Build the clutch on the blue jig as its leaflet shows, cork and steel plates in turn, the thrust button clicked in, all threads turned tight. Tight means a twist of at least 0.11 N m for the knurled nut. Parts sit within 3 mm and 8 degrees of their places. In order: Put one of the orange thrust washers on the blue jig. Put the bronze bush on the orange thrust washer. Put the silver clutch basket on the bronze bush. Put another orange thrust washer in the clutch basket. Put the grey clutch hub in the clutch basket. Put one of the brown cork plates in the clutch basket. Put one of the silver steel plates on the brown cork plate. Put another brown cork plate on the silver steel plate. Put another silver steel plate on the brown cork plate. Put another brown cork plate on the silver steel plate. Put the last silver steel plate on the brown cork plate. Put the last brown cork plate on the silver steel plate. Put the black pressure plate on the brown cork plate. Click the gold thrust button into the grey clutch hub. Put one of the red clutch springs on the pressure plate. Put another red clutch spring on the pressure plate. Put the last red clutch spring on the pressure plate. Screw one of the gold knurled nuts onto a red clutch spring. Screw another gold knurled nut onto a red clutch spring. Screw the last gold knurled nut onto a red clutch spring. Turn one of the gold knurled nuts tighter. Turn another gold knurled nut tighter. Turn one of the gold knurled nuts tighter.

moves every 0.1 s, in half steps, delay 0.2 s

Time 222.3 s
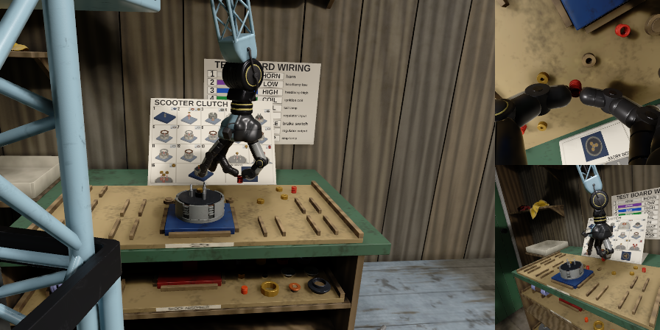C515 R497576493500600501409500542008t500481658i530602672m500513660r470603672e471400462

R440462414
R445466421498502501500
R452472430498502501500
R465482444
R475494462499502503500
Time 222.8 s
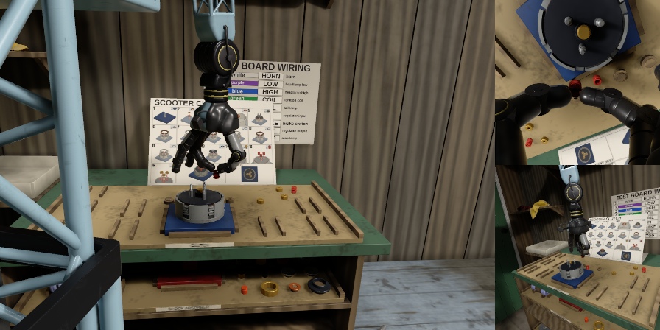C515 R482566472501600500410500544008t500481658i530600673m500513660r470601673e471384455

R485500480
R492502488
hold
R499500498
hold
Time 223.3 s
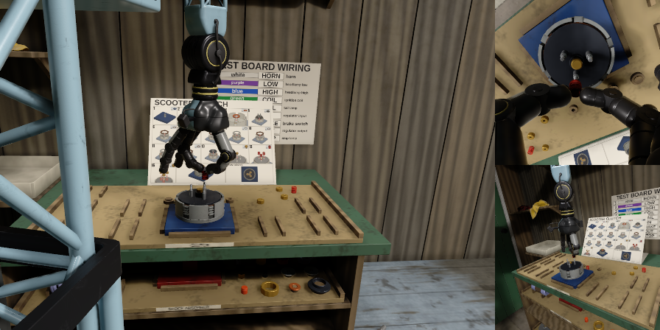C515 R476565464500600500411500545008t500481658i530600673m500513660r470601673e473380453

hold
R500502500
R498506501
R498510501
R501512502
R500512500
R500512500
